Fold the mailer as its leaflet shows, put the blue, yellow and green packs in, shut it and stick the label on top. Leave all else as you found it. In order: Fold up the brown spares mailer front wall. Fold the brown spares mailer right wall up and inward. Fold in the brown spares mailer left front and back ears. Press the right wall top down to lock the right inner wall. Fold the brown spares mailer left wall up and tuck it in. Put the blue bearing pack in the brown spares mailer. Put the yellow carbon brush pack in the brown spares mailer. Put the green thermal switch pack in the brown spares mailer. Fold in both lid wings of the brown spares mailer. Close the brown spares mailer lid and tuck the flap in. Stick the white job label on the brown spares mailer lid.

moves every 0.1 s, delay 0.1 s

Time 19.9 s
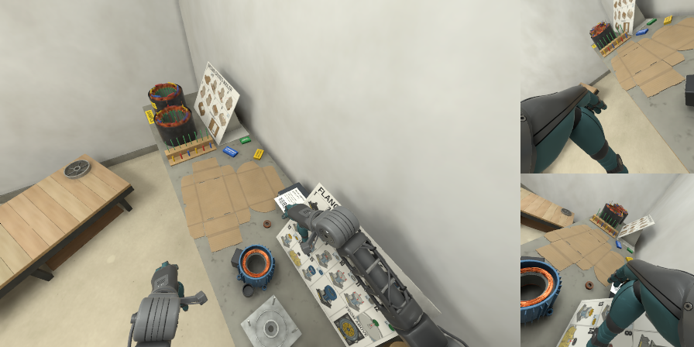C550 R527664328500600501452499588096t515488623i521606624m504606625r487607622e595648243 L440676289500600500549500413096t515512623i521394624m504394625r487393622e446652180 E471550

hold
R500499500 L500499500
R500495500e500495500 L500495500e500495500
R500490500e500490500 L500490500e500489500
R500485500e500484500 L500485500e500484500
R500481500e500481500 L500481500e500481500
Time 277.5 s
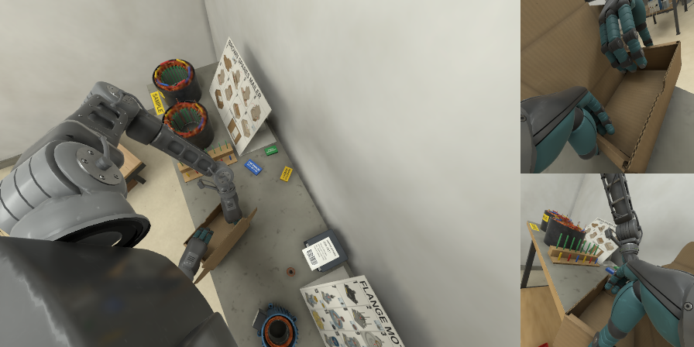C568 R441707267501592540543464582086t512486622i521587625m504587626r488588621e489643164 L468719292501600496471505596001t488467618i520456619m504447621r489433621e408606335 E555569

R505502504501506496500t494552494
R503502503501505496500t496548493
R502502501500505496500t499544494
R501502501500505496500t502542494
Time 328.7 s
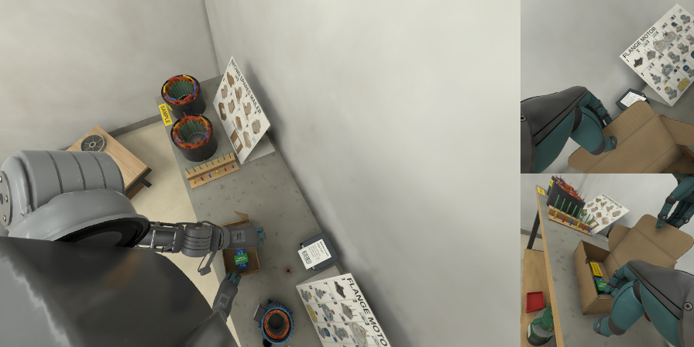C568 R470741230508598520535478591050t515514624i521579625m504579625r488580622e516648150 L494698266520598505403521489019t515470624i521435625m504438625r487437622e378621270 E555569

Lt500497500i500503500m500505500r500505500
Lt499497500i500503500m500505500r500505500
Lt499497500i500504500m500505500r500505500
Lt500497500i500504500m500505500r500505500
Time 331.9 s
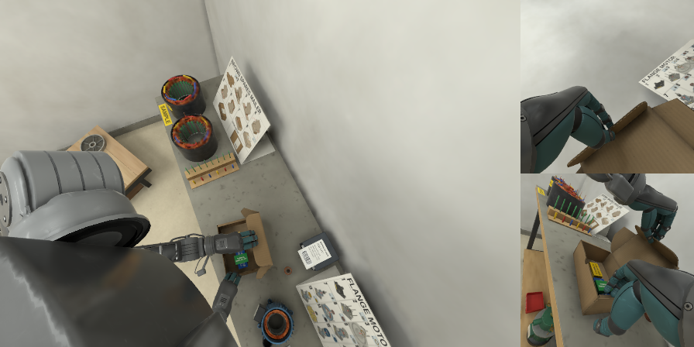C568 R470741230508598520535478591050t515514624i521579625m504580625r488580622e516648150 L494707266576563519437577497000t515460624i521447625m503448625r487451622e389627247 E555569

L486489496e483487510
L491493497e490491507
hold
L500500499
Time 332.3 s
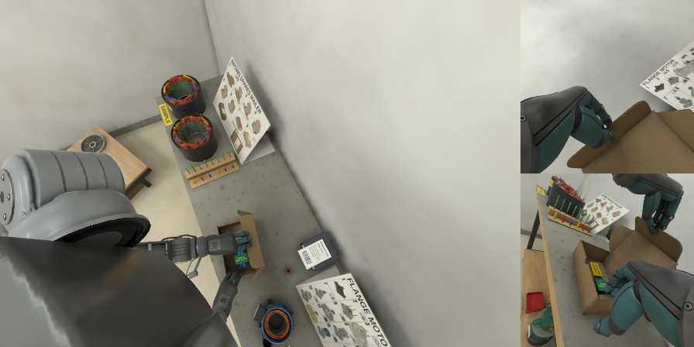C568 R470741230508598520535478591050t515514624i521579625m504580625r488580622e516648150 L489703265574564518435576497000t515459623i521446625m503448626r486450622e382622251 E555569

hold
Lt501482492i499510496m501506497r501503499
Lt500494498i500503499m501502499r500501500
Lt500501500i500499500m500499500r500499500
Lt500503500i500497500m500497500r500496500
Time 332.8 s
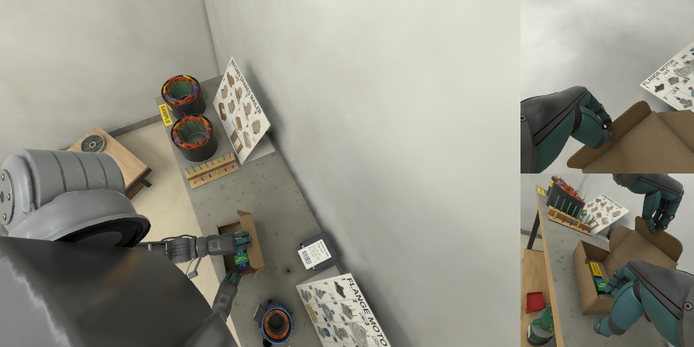C568 R470742230508598520535478591050t515514624i521579625m504580625r488580622e516648150 L489703265574564518435576497000t515460624i521446625m503447626r486450623e382622251 E555569

Lt500505500i500495500m499495500r500496500
Rm500499501 Lt500518500i500486500m499478501r500480499
Lt500523501i500476500m500476500r500475500
Li500481500m502483499r501481499
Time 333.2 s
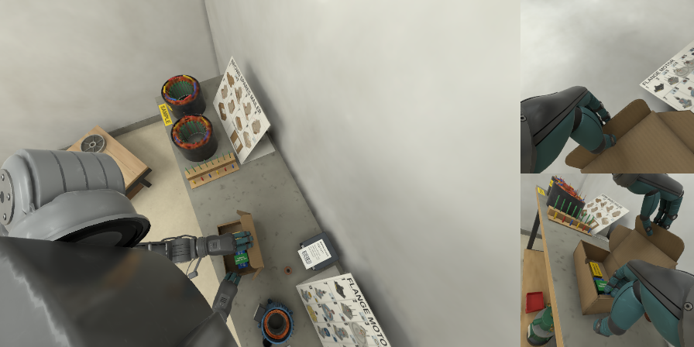C568 R470742230508598520535478591050t515514624i521579625m504580625r488580622e516648150 L489703265574564518435576497023t515472624i521435625m502433627r486437623e382622251 E555569

Li500490500m502492499r501490499
Lr501495499
hold
hold
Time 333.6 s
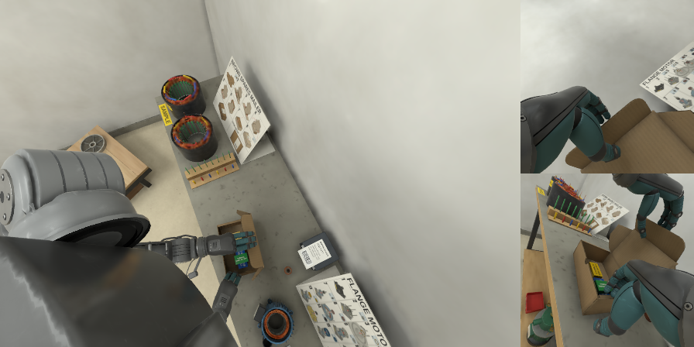C568 R470741230508598520535478591050t515514624i521579625m504579625r488580622e516648150 L489703265574564518435576497050t515486624i521421626m504421626r487421622e382622251 E555569

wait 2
R501501499 L498499500
R501491499e507499497 L489492498
R502479498e512497490 L480484497500501501500
R506465496499499501500m500500499e519493481 L475481506500507507500
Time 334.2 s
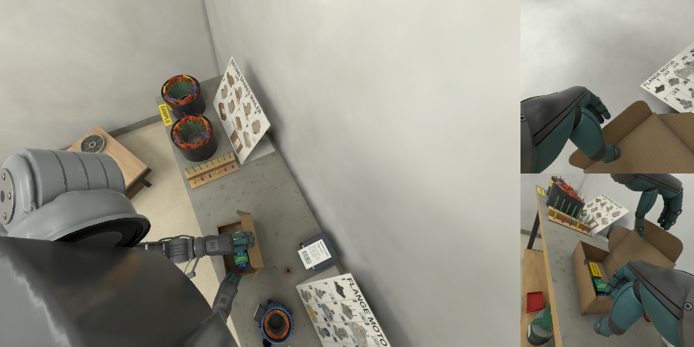C568 R471739229508598520535479591050t515514624i521579625m504579626r488580622e517648149 L487701264574564518435576497050t515486624i521421626m504420626r487420622e381621251 E555569

R512457492499498501500e524489475 L477483518499513514500
R517454492499498501500e528486474 L483486527498517518500
R519454491498498500500e527484476 L487490529498519520500
R521455493498497500500e527484479 L490492530499520521500
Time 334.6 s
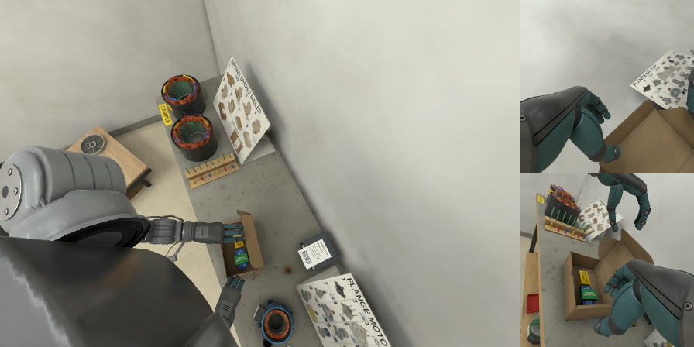C568 R475722226506598518533481592050t515514624i521579625m504579625r488580622e527644140 L478695271562578504422561509050t515486624i521421626m504420626r487420622e369609266 E555569

R524457499498497500500e527484483 L492494531499520520500
R528463507498497500500e526486491 L495497529500520518500e524471599
R529468513498498501500e524489497 L499499529502520516500e538471592
R523477513499498501500 L502501523502517512500e538477570
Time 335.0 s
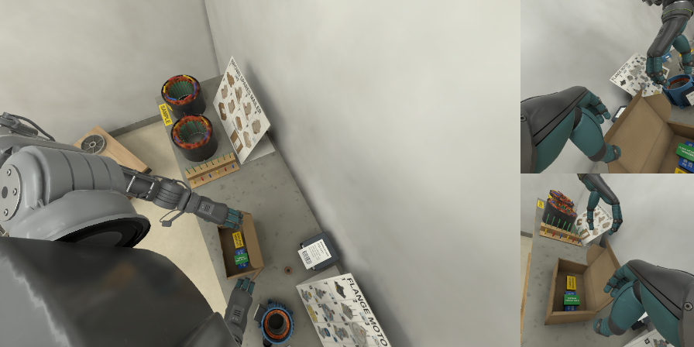C568 R485705226505599515529484594050t515514624i521579625m504579625r488580622e537638133 L474693282537592489414538533050t515486624i521421626m504420626r487420622e372597306 E555569

R513487508 L502502516502512508500
R506494504499499500500 L502503509502508505500
R505495504 L503503508502507504500
R507494505 L504503509502508503500
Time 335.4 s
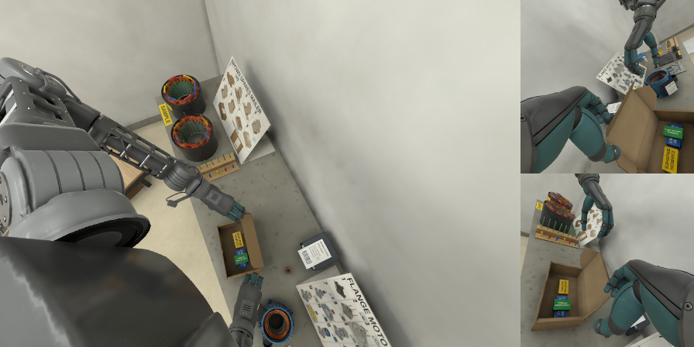C569 R491699230504599514528486595050t515514624i521579625m504579625r488580622e543635134 L475694289524596488417527548050t515486624i521421626m504420626r487420622e386590328 E555569

R506495503 L503503509501508503500
R505495503 L503502510501508504500
R503497502 L504503512502508504500
L505503513503509504500e511501507
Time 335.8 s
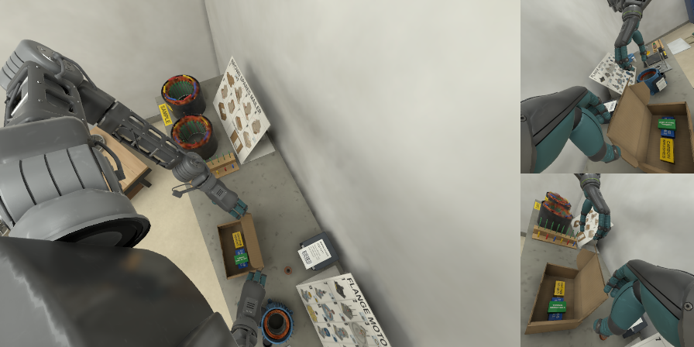C569 R493697231504599514528486595050t515514624i521579625m504579625r488580622e544635134 L476696293518598488421522558050t515486624i521421626m504420626r487420622e394587336 E555569

L505504511503510504500
L504505511503510505500
L503503509502506503500
hold
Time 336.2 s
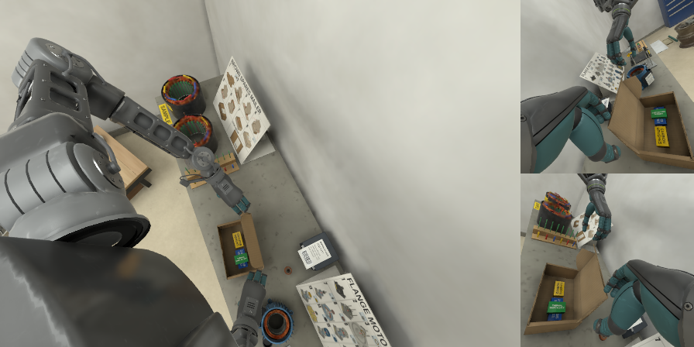C568 R493697231504599514528486595050t515514624i521579625m504579625r488580622e544635134 L477697298511599490429514569050t515486624i521421626m504420626r487420622e398588338 E555569

R500500500 L500500500
hold
hold
hold
R510503509499502500500 L513503498500498500500
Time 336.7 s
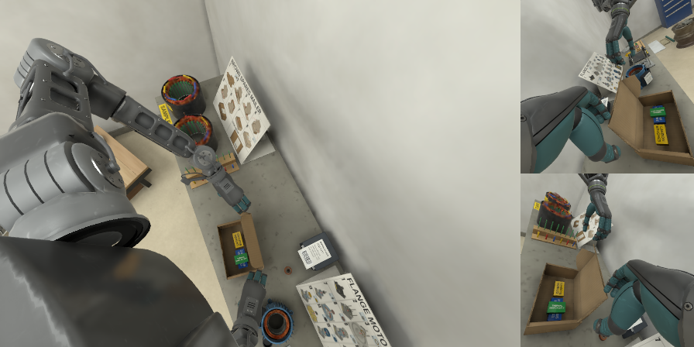C568 R493697231504599514528486595050t515514624i521579625m504579625r488580622e544635134 L477697299510599490429514569050t515486624i521421626m504420626r487420622e398589339 E555569

R521507518499504500500 L526507496500496500500
R528512525500506500500 L533514495500494500500
R524517524501506500500e503506517 L529520494500495500500
R514523518500504500500e500508516 L518525493500497500500
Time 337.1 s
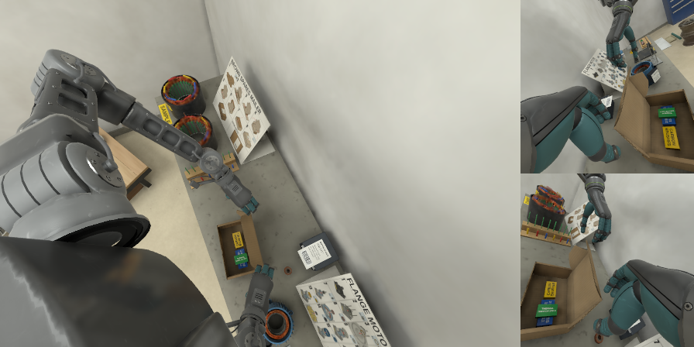C568 R500700237504599513533486594050t515514624i521579625m504579625r488580622e545636137 L485700297511599491426514565050t515486624i521421626m504420626r487420622e402596338 E555569

R505527511e496508513 L508527493
R498529507e492508510 L500528492500499500500
R496528507501501500500e490508510 L499526491500498500500
R492518510501506500500 L498517488500494500500
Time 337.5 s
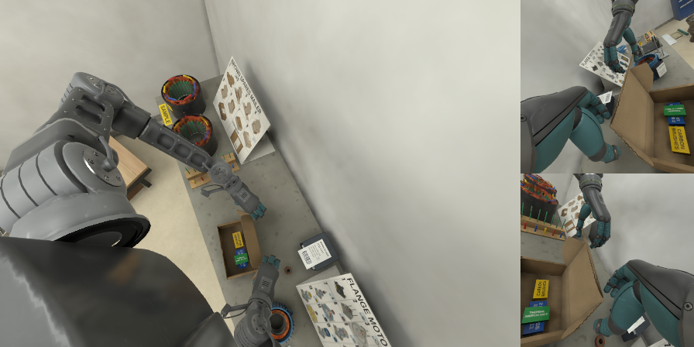C568 R504710243505599513536486592050t515514624i521579625m504579625r488580622e544639143 L490711294511599491424514563050t515486624i521421626m504420626r487420622e406607335 E555569

R487508512500510500500 L494508484500490500500e497505495
R483504511501510499500 L491502482499490498500e493501496
R483505508503507498500 L489504483498494496500t501499500e490503492
R483507504503504497500t501502500 L487507487499497496500
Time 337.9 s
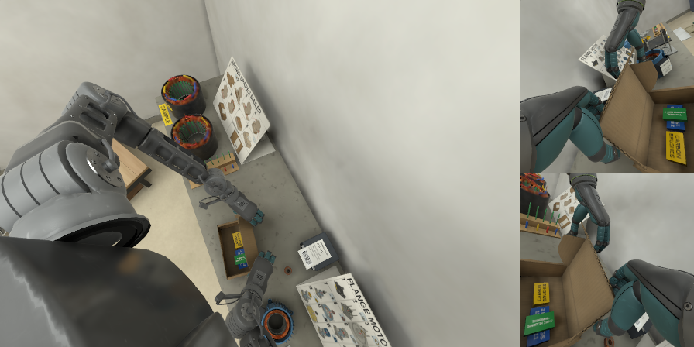C568 R499716247507599513545485588051t514512624i521579625m504579625r488580622e536644148 L488716289513599492417515554051t513487624i521421626m504420626r487420622e405610333 E555569

R481509500503501497500t502503500 L484510491500498496500t503498500
R480511497502499496500 L480513492500500496500
R478513494502499496500 L478515494500501496500t503497500e469513459
R478515494503499495500t503503500 L478515495500501495500t503497500e474511460
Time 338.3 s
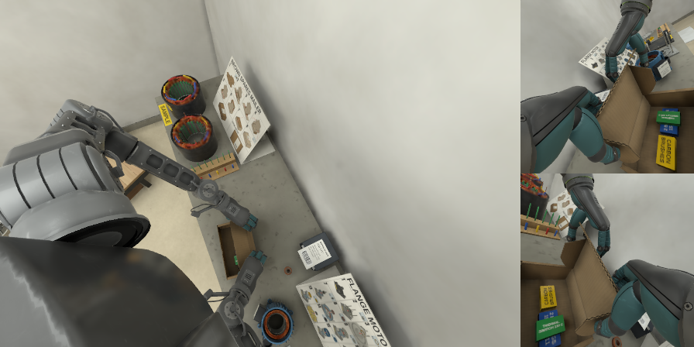C568 R492719248512598517547480586051t513513624i521579625m504579625r488580622e528647150 L482720284519598491417520552052t513487624i521421626m504420626r487420622e395614322 E555569

R478518494503500494500 L479518495500500493500t503497500e476514452
R478521493504501492500 L479521495501499490500i501503500
R482521493505502491500t503503500i501497500 L481521497501498489500
R485521493506502491500 L483521498500497490500t502497500i500503500
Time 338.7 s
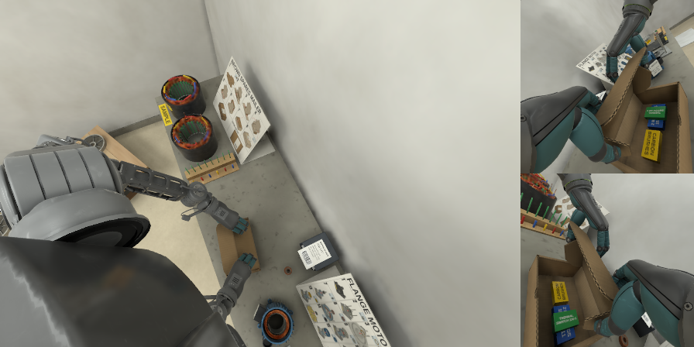C568 R484726246520596521545471585051t514514624i521581625m504579625r488580622e520649153 L475726283529595491420529553052t515487624i521419626m504420626r487420622e385620302 E555569

R491515495504502493500i500496500 L487510506500497494500
L490495515500497499500t501497500
Ri500495500 L493478520500493507500i500504500
Ri500495501 L495467514500486514500t500496500i500504500m500503500r500502500
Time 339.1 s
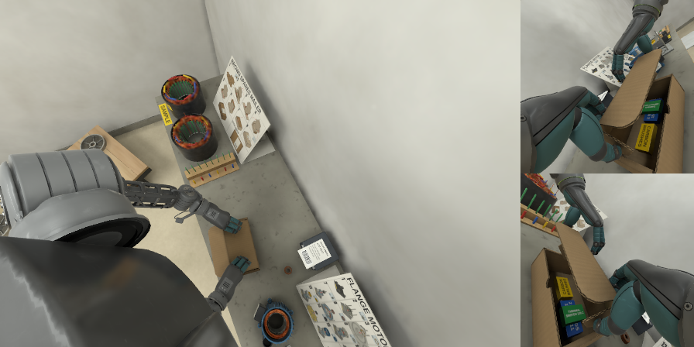C569 R480731244530592527544462581051t516515624i521582625m504579625r488580622e512650157 L470730285538592492421537549049t516485624i521421626m504420626r487420622e382623291 E555569

Ri500495501 L495461508500482519500t499496499m500502499r500504500
L497460504500481519500t498500500m500502500r500501500
Ri500494500 L496467495500479515500t499496500i500503500m500502500r500503500
Rt501502500i500494499 L494477481499476510500t499501501i500500499m500502500
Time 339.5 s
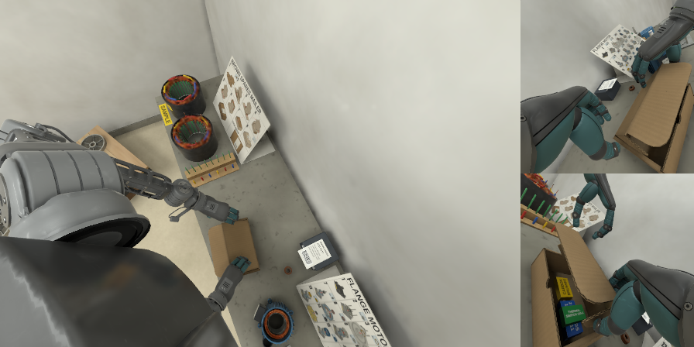C569 R480731244530592527544462581050t516514624i521581626m504579625r488580622e512650157 L467715289516599498406516530042t516481624i521425626m504423625r487422622e379605311 E555569

Rt500502500 L492490462499474503500i500499500r500502500e477506458
L494499453500473496500t500502500e469518422
L495504451501476493500e475518416
L497504457501480493500e488513435
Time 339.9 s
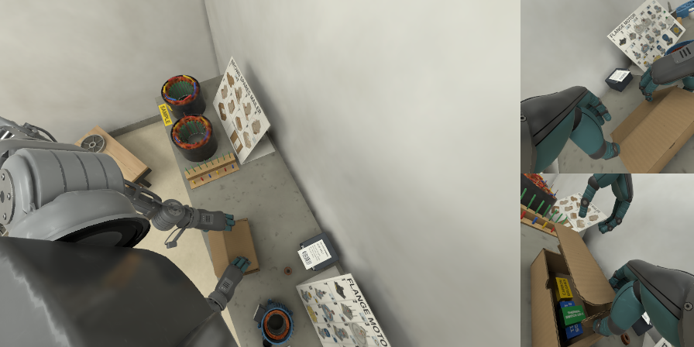C568 R480731244530592527544462581050t516514624i521579626m504579625r488580622e512650157 L464709276511599501401511495042t515482625i521425625m504424625r487424622e373604301 E555569

L499503473501487495500e497508465
Rt500503500 L500501487
hold
hold
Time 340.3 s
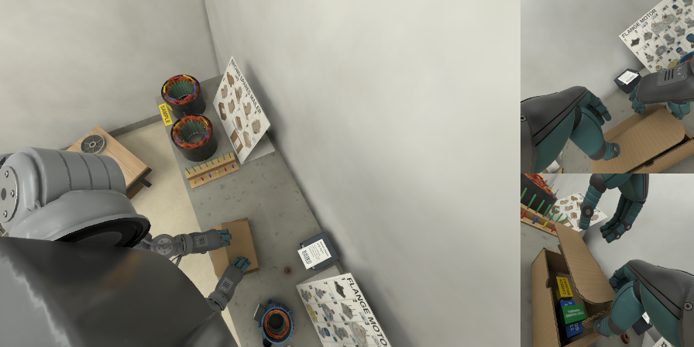C569 R480731244530592526544462582051t515514624i521580626m504579625r488580622e512650157 L464711264517598505405518475043t515482624i521424626m504424625r487424622e370608283 E555569

hold
hold
Rt500504500i500494499 L500507500498500504500e504506508
L501513500497500508500e509512516
L502516500497500510500e512515516
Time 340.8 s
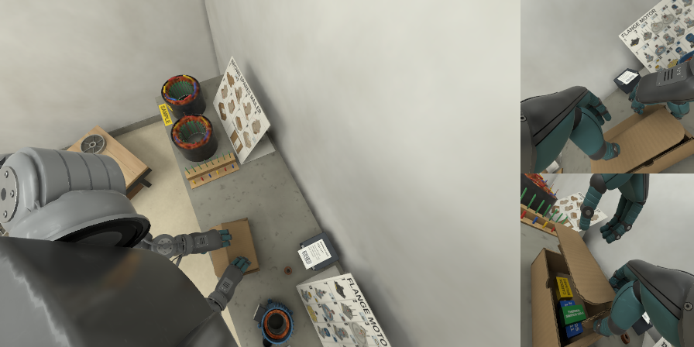C568 R480731244530592527544462581050t515514624i521580625m504579625r488580622e512650157 L464712264515599504404516475043t515482624i521424626m504424625r487424622e370609284 E555569

R501500499 L501516499498501510500e512514512
R504493493499498501500 L501517499498501509500e512514510
R510485488497495502500 L502515500498500508500
R520482490494488505500e542491478 L502509499498500506500
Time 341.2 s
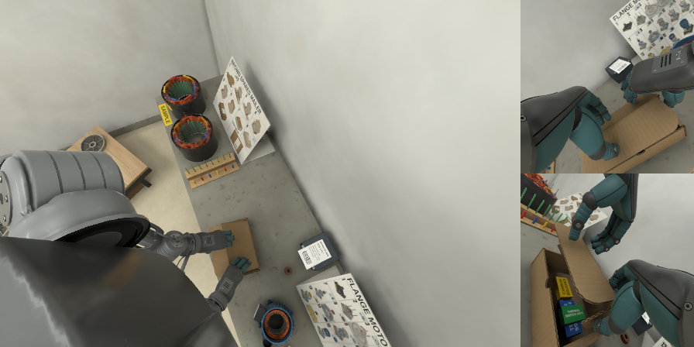C568 R481730244529592526543463582049t515515625i521578625m504579625r488580622e514650156 L464718264502600501403502475043t515482624i521424626m504424625r487424622e375614289 E555569

R528481498491482508500t500499500i500502501e556486481 L500504499
R533481503489478509500t500498500i500505501e562481485
R532481503489477509500t500497500e560478491
R530485508489476509500e557477503
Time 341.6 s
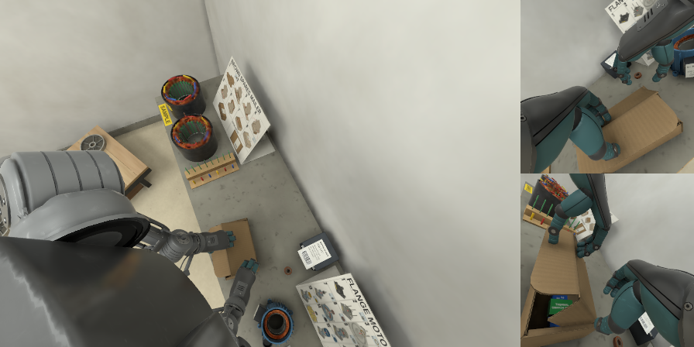C568 R490723241515597520526477594047t515516624i521577625m504579625r488580622e534645147 L464721264497600499403497475043t515482624i521424626m504424625r487424622e377617291 E555569

R527492514490476508500e553478518 Lm500501500
R520505525491478505500e541485537 Lt500499500
R514519534492480502500e529492554
R508528541494481501500e517495563
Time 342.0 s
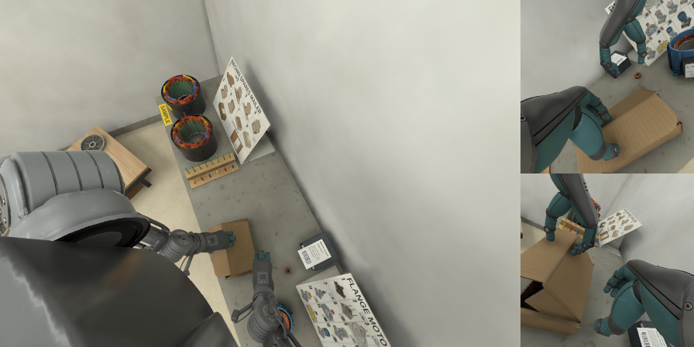C568 R501720245501600508496492600050t515514624i521579626m504579625r488580622e555636154 L464721264497600499403497475043t515482624i521424626m504424625r487424622e377617291 E555569

R507532540495484500500e508496563 Lm500502500
R503538530496489500500
R498543518
R493540507499498500500
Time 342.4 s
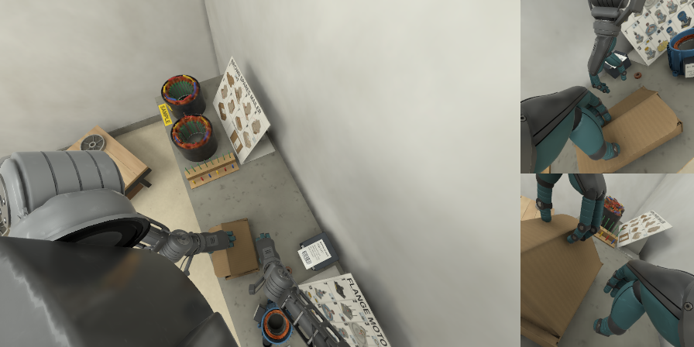C568 R504733261500600501473499596050t515514624i521579626m504579625r488580622e558635178 L464721264497600499403497475042t515482624i521424626m504424625r487424622e377617291 E555569

R490531502
R489517500
R488507497
R491501497
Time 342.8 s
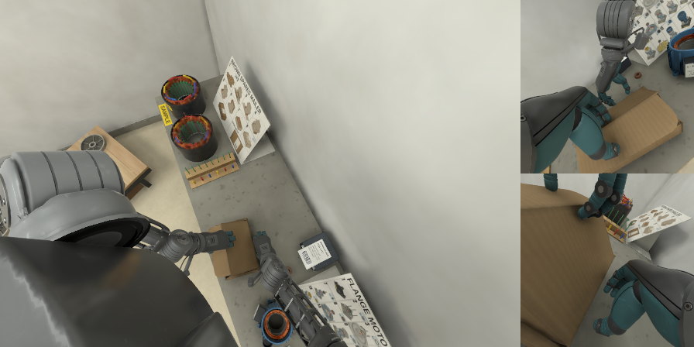C568 R501746263500600500471500596050t515514624i521579626m504579625r488580622e549640183 L464721264497600499403497475042t515482624i521424626m504424625r487424622e377617291 E555569

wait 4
Lm501501500
R499500499
Ri501501500
Lm500501500
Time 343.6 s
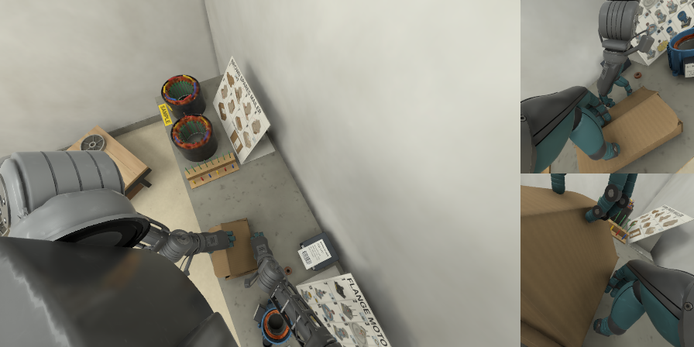C568 R498746262500600500471500596050t515514624i521579626m504579625r488580622e547641182 L464721264497600499403497475042t515482624i521424626m504425625r487424622e377617291 E555569

hold
hold
L498503500502499493500
L495506499504499487500
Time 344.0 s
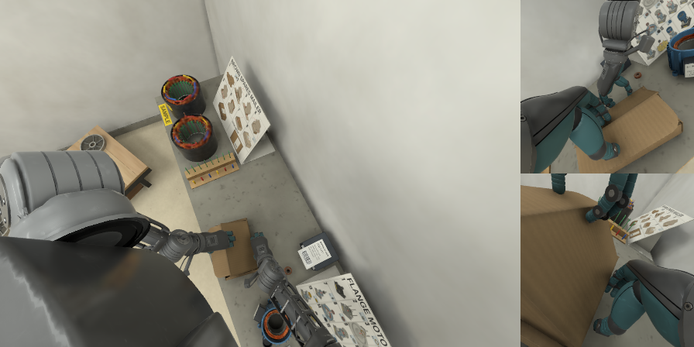C568 R498746262500600500472500596050t515514624i521580625m504579625r488580622e547641182 L464721264497600499403496475042t515482624i521424626m505425625r487424622e377617291 E555569

L493507497504499485500m499499500e491495471
L496507498504500485500t499500500e499500490
Ri500499500 L499507499504500484500e505506505
L500507499505500484500
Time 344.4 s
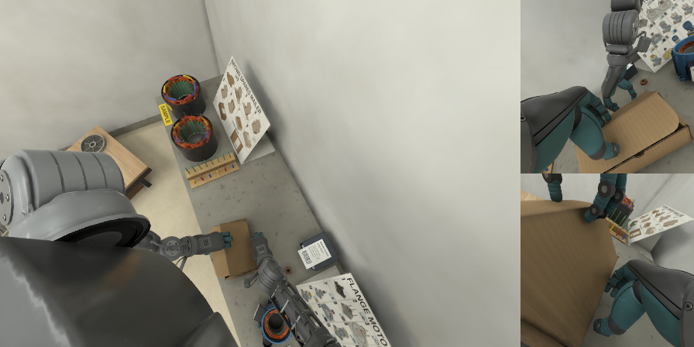C569 R498746262500600500471500596050t515514624i522580626m504579625r488580622e547641182 L463723264516599504405516474042t515481624i521424626m504425625r487424622e374615282 E555569

L504508500504501486500
L509510502502501490500
L514511504500500497500t501500500
Ri499500500 L517510505499499503500
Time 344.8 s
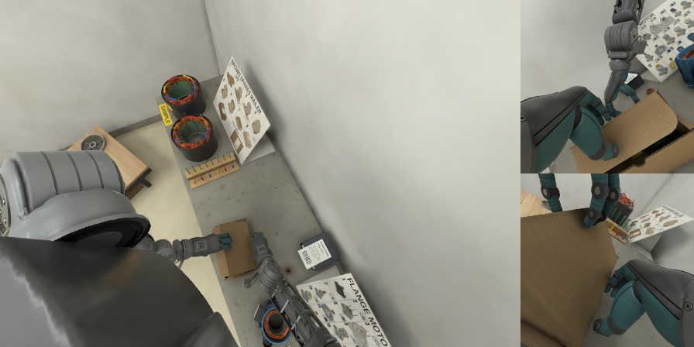C568 R498746262500600500471500596050t515514624i521579626m504579625r488580622e547641182 L464726264533594509409534477043t514482624i521424626m504425625r487424622e378620286 E555569

L513506504499500504500t502499500
L508502503500500502500t502497500
Lt503496500
Ri501500500
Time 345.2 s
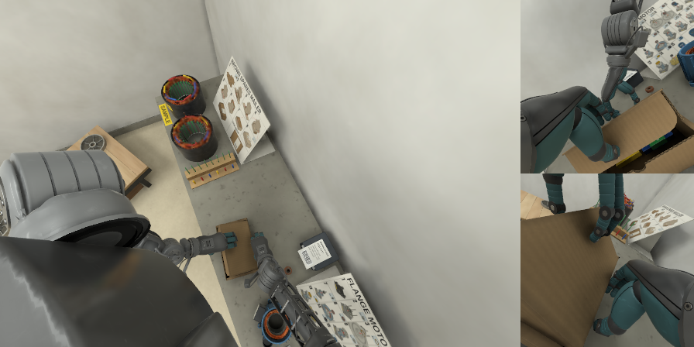C568 R498746262500600500472500596050t515514624i520579625m504579625r488580622e547641182 L468729265530595507408530476045t514485624i521424626m504425625r487424622e380622284 E555569

L502501501t502495500
L502506501501499496500t502494500
Ri502501500 L502510500502499493500t502494500
L501512499502500493500t502494500
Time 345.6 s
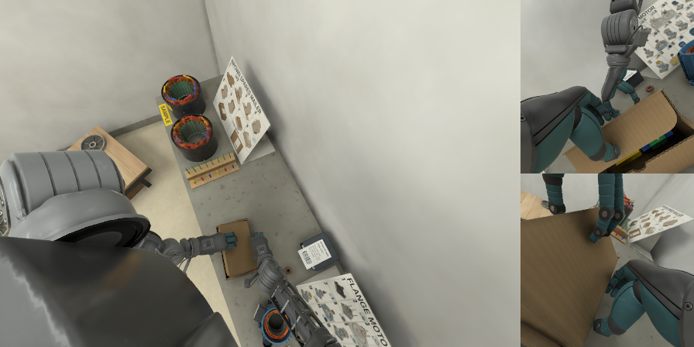C568 R498746262500600500472500596050t515514624i520579625m504579625r488580622e547641182 L468730265531595508408532476044t515484624i521424626m504425625r487424622e380623284 E555569

L500512499502500494500
L498512499501500496500
L498511499m501500500
L500507500498500506500t502494499m501501500
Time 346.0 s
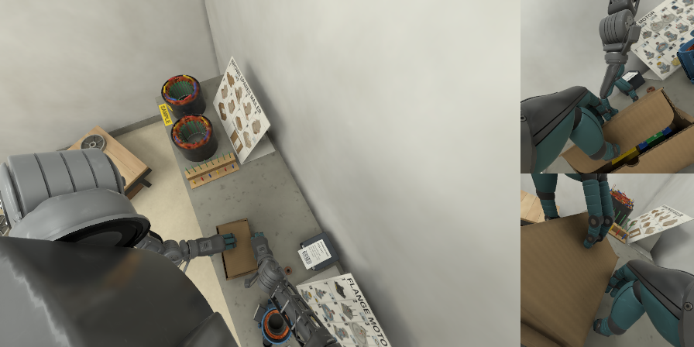C568 R499746262500600500472500596050t515514624i521579625m504579625r488580622e547641182 L467734264538592510411539476044t515483625i521424626m503424625r487424622e384627285 E555569

L502502501496499515500t502493499i500501500e489491485
L503498501495499518500m500503500
L502497501496500516500t500494499m500501500r500502500
L501498502496500514500t500492499i500504499r500505500
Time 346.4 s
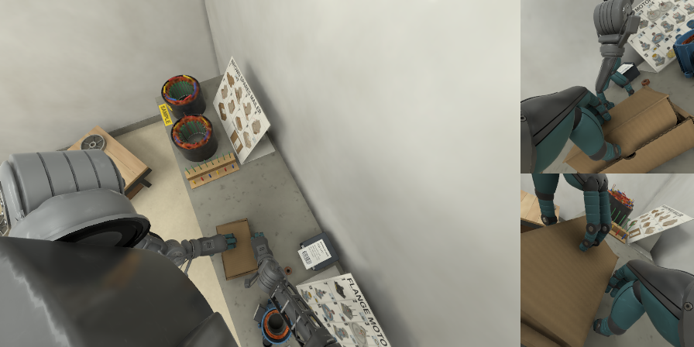C568 R499747262500600500472500596050t515514624i521579625m504579625r488580622e547641182 L466735264524597507407525474046t516484625i521424626m504422625r487424622e381625280 E555569

L502498502496500512500t500490499i500505499m500503500
L502498502497500512500t500490499
L502499501497500512500t500489499i500506500
L501500501496501513500t500488498i500506499
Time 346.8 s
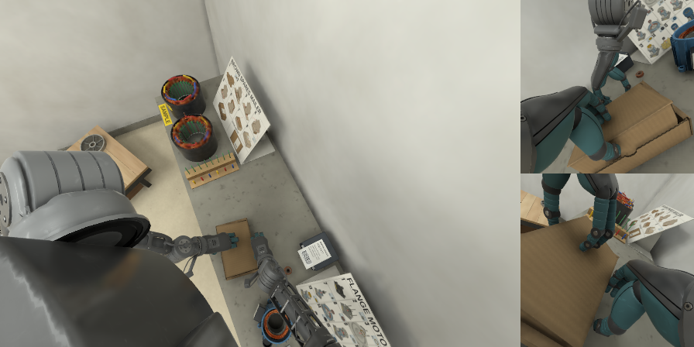C569 R499747262500600500472500596050t515514624i521580625m504579625r488580622e547641182 L467734264507600502404507474045t516483625i521424625m504422625r487429622e379623272 E555569

L500502500495501516500t500487498i500506499m500504499
L500505500494501520500
R501491500 L498508499495501519500t500489498i500505499m500503499
R505478501 L497510498497501512500t500491499i500505500m500502500
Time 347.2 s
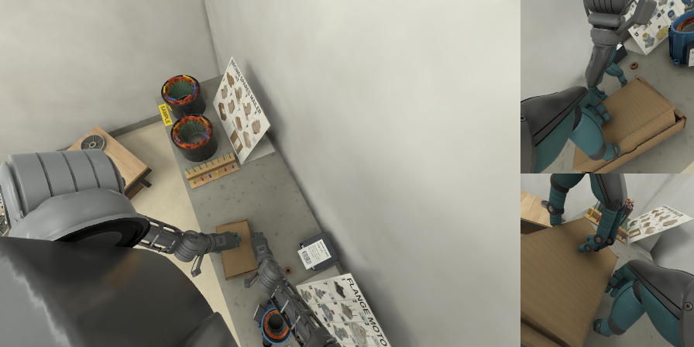C568 R498747262500600500472500596050t515514624i521579625m504579625r488580622e547642182 L467734264488599496404487474044t515483625i521425625m504423625r487429622e384626286 E555569

R509464494501502500500e527487487 L498511498i500501501m500502501r500495500
R510455482502506500500t500499500i499501500m500502500r500501500e528487469 L498512498499500502500t499508501i500495501m500499501
R506453466503510501500t500487500i499513500m500513500r500513500e520490449 L498509498i500494501
R503455456504513501500t500479500i499524499m500523500r500521500e509492435 L499504499i500493501
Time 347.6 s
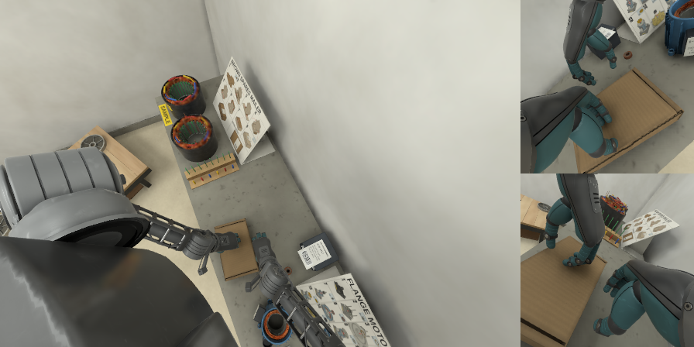C568 R501733259500600501475499597051t515514624i522580625m504579625r488580622e556637176 L466738264477597494406477475033t515475624i521429625m504426625r487425622e388629289 E555569

R501459448504515500500t501479499i500522499m500523500r500524500e500491430 L500494499
R501462445504514500500t500485498 L501483500500501499500i500494500
R499468442503512500500i500504499 L503476501501502495500i500499499
R496475439502509500500m500502500 L507476502503504489500i500502499
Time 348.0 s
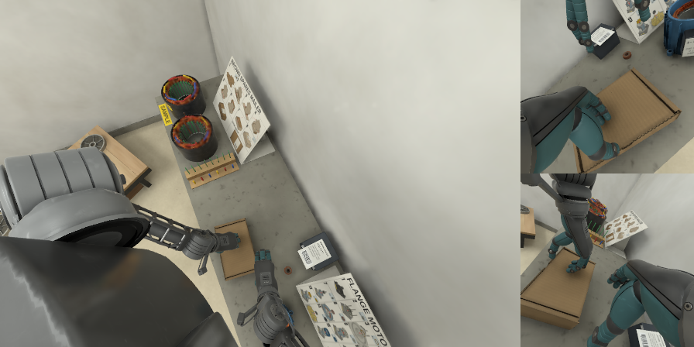C569 R501716240499600507494493600096t515491624i521605624m504604626r487606622e558633149 L465736264477597494406477475043t514481624i521422626m504424625r487424622e387628290 E555569

R495480436501507500500e494473445 L509481500504505484500i500503500
R495484434500505500500e496468450 L510485501504506482500
R495486434500504499500e496464454 L511488501503506482500
R493486434500503499500 L511489501503506483500
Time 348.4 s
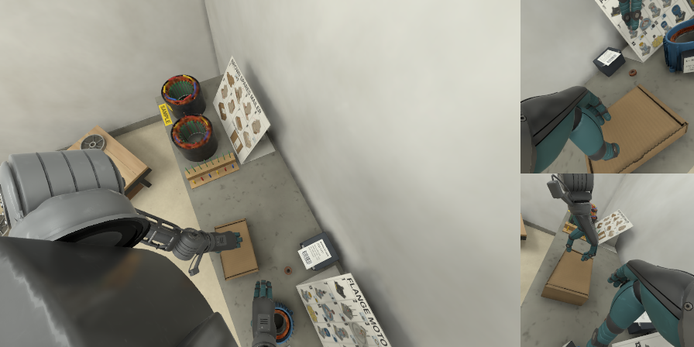C568 R499706215500600509505491599096t515488623i521606624m504606626r487607622e555622125 L470727264497600499402496481042t514482624i521424625m504424625r487424622e381623287 E555569

R494487440500503500500 L506493500503505488500
R495489449499503500500 L502497500
R497493467
R498497485
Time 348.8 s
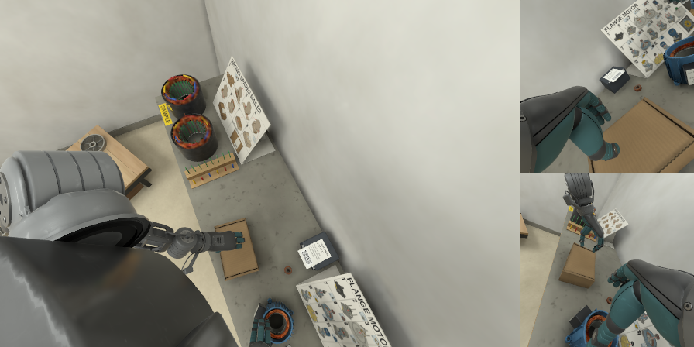C569 R497701190501600509509491599096t515488623i521606624m504606626r487607622e553607111 L473724264513599501402514488042t515482624i521425625m504424625r487424622e377620278 E555569

hold
hold
R500501500
hold
L503500499500500499500t500496500i500504500m500505500r500504500
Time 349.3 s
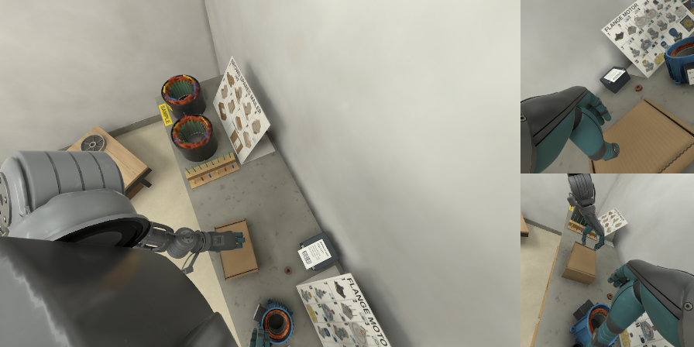C568 R496700186501600509510491599096t515488623i521606624m504606626r487607622e553604109 L473724264514599502402514488042t515482624i521425625m504424625r487424622e377620278 E555569

L512500495501499495500t501492499i500505499m500502499e503506478
L522501491501498492500t500496500i500504500m500504500e507509457
L526502488501498491500t501490498i500506499m500503499e512511454
L526503489502499491500t500500501i500500501m500500501r500501500e514513480
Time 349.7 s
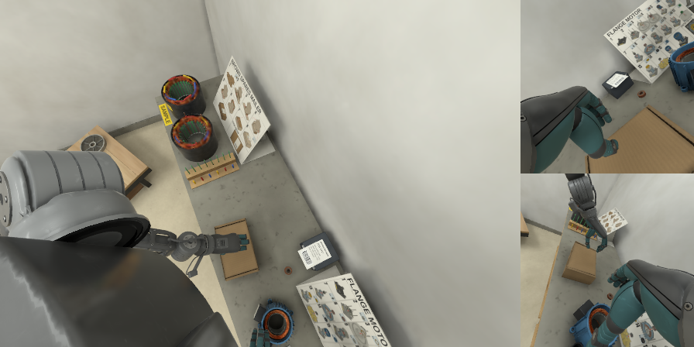C568 R496700186501600508510492599096t515488623i521606624m504606626r487607622e553604109 L479724262521598503403521487032t515476624i521430625m504428625r487428622e378622270 E555569

L525502490502499491500t501491498i500505499m500502499e515517510
L526501490502499490500t500505501i500498500m500500501e516518523
L531502488502499489500i500498500
L539503483502498486500
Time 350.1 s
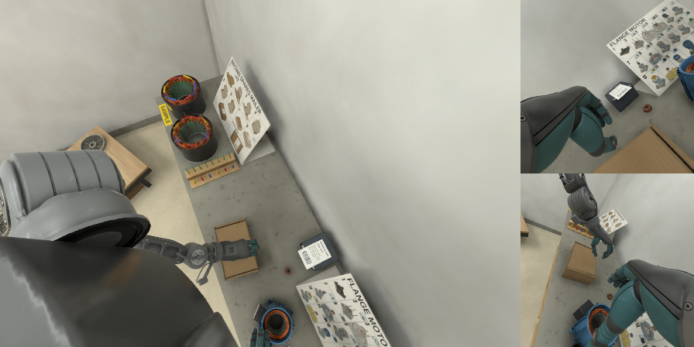C568 R496700186501600509510491599096t515488623i521606624m504606626r487607622e553605109 L490725258534594506407534486027t516473623i521432625m504429625r487429622e384629268 E555569

L545503482502498484500
L546503480503498484500
L546505481503498484500
L547507481502498485500
